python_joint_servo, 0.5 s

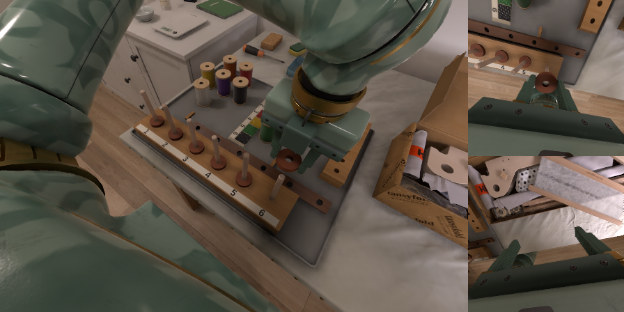R joints 152 -10 121 77 10 102 96, 537 -430 323, 0 0 -100, 0 -100 0, 110. L joints 124 25 -91 125 141 -106 133, 384 65 198, 1 2 -100, 0 -100 -2, 41. Torso joints 185. Base. Head 36 57. Camera 194 41 463, 44 32 -84, 59 -80 0
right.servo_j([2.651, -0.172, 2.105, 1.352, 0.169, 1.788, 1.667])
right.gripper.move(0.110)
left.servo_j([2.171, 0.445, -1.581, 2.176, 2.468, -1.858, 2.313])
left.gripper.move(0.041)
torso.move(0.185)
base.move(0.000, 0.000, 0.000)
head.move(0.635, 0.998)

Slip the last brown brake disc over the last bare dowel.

left.servo_j([2.157, 0.444, -1.599, 2.222, 2.426, -1.824, 2.348])
left.gripper.move(0.031)
